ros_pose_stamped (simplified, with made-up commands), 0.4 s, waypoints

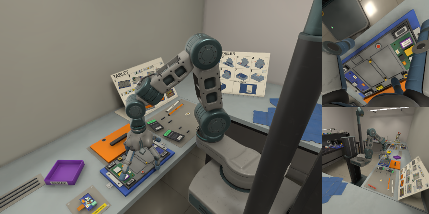R 374 230 873, 0 0 -100, 95 31 0, 133, tips 0 -75 157, 123 0 139, 0 77 157, -123 0 139. Base. Camera -138 514 1473, 68 -52 -52, -63 -78 -4
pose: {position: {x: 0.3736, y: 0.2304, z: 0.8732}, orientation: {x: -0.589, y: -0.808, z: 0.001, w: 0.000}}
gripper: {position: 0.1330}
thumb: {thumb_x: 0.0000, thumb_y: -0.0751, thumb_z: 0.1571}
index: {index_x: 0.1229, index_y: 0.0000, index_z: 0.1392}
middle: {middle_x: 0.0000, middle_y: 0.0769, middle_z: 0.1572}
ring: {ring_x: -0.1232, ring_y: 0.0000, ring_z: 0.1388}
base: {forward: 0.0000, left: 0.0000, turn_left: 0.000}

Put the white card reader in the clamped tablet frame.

pose: {position: {x: 0.4230, y: 0.1499, z: 0.8733}, orientation: {x: -0.494, y: -0.870, z: 0.001, w: 0.001}}
gripper: {position: 0.0936}
thumb: {thumb_x: 0.0000, thumb_y: -0.0537, thumb_z: 0.1571}
index: {index_x: 0.1243, index_y: 0.0000, index_z: 0.1382}
middle: {middle_x: 0.0000, middle_y: 0.0564, middle_z: 0.1572}
ring: {ring_x: -0.1245, ring_y: 0.0000, ring_z: 0.1376}
